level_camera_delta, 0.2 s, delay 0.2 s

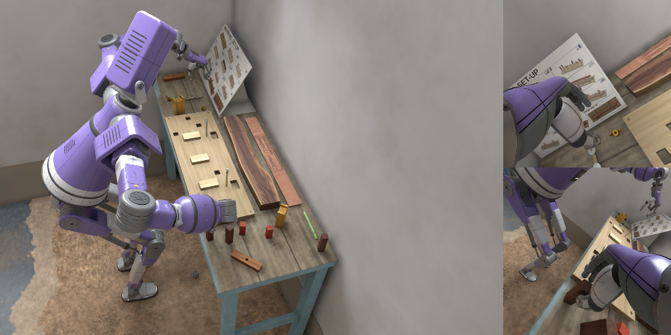R -61 1240 910, 0 100 0, -42 -1 91, 34, tips 15 23 124, 24 71 125, 6 72 125, -10 41 66. L -161 1136 1672, 0 100 0, -94 0 -33, 54, tips 15 -12 124, 24 -81 125, 6 -81 125, -10 -40 66. Base. Camera 2107, 5 72 70, 100 -7 0

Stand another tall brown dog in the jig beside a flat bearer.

R500505500500500500501t500499500i500500500m500500501r500499500 L500500500i500500500r500500500 B500500500
